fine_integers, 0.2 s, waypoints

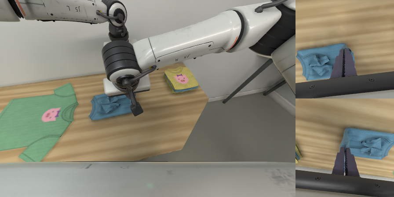R 409 72 914, 40 9 -91, -22 98 0, 4. L 548 105 916, 8 1 -100, 22 -97 0, 3. Base. Head 0 54. Camera 143 0 1262, 59 0 -81, 0 -100 0
40907,7241,91443,-3008,26994,644,423,54754,10534,91558,-31149,-3508,-1220,292,0,0,0,-6,9436

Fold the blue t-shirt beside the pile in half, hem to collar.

40509,9441,92443,-3010,27071,654,313,54156,12735,92558,-31125,-3498,-1125,291,0,3,-8,156,9386
